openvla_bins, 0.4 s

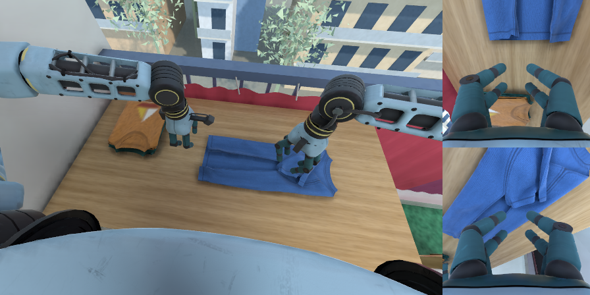R 199 36 506, -10 57 81, 66 65 -38, 31, tips 18 -23 131, 19 24 131, -19 24 131, -19 -24 131. L -107 -35 554, 0 41 91, -18 90 -40, 31, tips 19 23 131, 19 -24 131, -19 -24 131, -19 24 131. Base. Head 8 60. Camera 560, 0 -50 -87

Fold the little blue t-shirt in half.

111 110 140 129 121 112 71 128 128 128 128 128 128 128 128 128 128 128 128 136 140 122 126 144 161 71 128 128 128 128 128 128 128 128 128 128 128 128 128 128 128 128 128
